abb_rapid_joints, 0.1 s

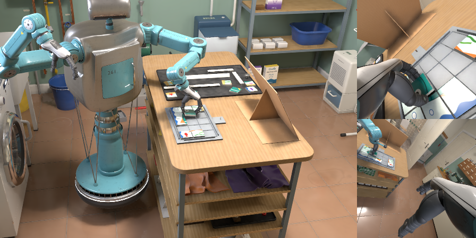R joints -2 92 65 113 110 -100 9, 361 -400 362, 0 0 -100, 92 38 0, 96, tips 15 -12 123, 21 106 124, 4 106 125. L joints 93 30 -93 102 60 -103 130, 522 170 41, -7 -13 -99, -51 -85 15, 50, tips 15 -13 124, 24 -78 125, 7 -78 125. Torso joints 239. Base. Camera 1771 -1066 1050, -63 58 -52, 67 74 2
T_ROB_R: MoveAbsJ [-2.1,91.6,65.0,112.6,110.1,-99.6,9.3], vmax, fine, tool0;
T_ROB_R: g_MoveTo 96.0;
T_ROB_R: Set_thumb [15.0,-12.0,123.1];
T_ROB_R: Set_index [21.2,105.6,124.3];
T_ROB_R: Set_middle [4.1,106.3,125.3];
T_ROB_L: MoveAbsJ [92.9,30.3,-92.9,101.8,60.4,-103.4,129.8], vmax, fine, tool0;
T_ROB_L: g_MoveTo 50.0;
T_ROB_L: Set_thumb [14.9,-13.0,124.4];
T_ROB_L: Set_index [24.2,-77.8,125.2];
T_ROB_L: Set_middle [6.7,-78.2,125.0];
Set_torso [239.5];
Set_base [0.0,0.0,0.0];

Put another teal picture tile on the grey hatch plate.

T_ROB_L: MoveAbsJ [92.6,31.0,-93.1,102.2,59.9,-103.0,129.7], vmax, fine, tool0;
T_ROB_L: g_MoveTo 35.5;
T_ROB_L: Set_thumb [15.7,-23.9,123.4];
T_ROB_L: Set_index [23.6,-71.5,124.5];
T_ROB_L: Set_middle [6.4,-73.0,124.1];
Set_base [0.1,0.0,0.0];
